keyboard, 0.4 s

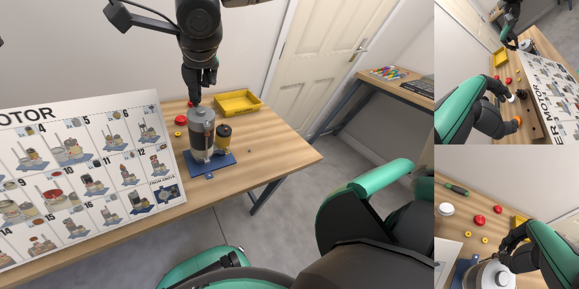R -46 206 337, -1 100 -1, -6 1 100, 1, tips 15 39 124, 23 55 125, 6 54 124, -10 42 56, -22 42 51. L -365 82 234, -1 100 1, -84 0 -55, 41, tips 15 -19 124, 24 -75 126, 6 -75 126, -10 -40 66, -21 -39 59. Base. Camera 420, 4 75 66, 100 -5 0

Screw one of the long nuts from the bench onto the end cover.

R> f1 w1 e51 l1 x1 L> x1
